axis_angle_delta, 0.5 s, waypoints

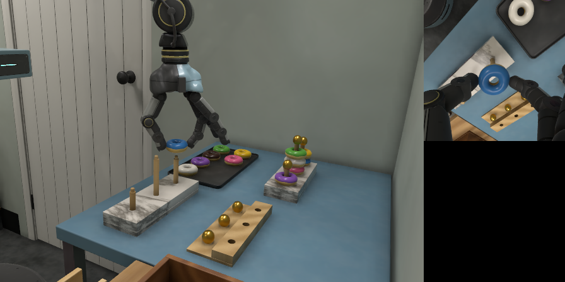R 716 76 139, 4 2 -100, 82 57 4, 47, tips 0 -37 176, 30 109 169, 0 33 178, -30 107 169. Camera 1001 -639 367, -26 92 -28, 96 28 5

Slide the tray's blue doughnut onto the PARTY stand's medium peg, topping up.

position: 0.0 0.1 -2.3; rotation: -0.69 0.70 0.19 0.1; gripper: 3.2; thumb: 0.0 0.3 -0.1; index: 0.0 0.0 0.0; middle: 0.0 -0.5 -0.1; ring: 0.0 0.1 0.0
